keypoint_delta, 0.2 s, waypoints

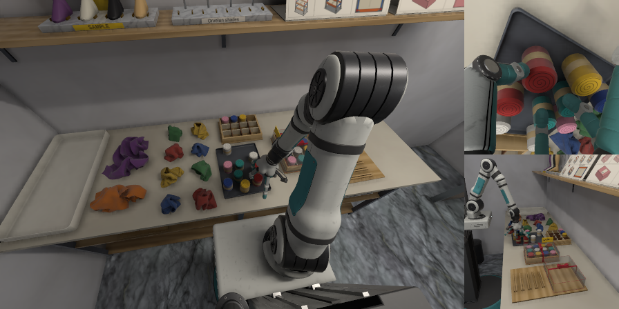R 138 760 426, -24 97 6, -95 -24 22, 57, tips 0 -37 147, 113 -37 129, 21 30 146, -21 30 146, -113 -37 129. Base. Camera 854, 0 81 59, 100 0 0

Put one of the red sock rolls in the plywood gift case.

R499515500496498500505500498t500502500i500500500m499499500r501499500l500500500 B500500500
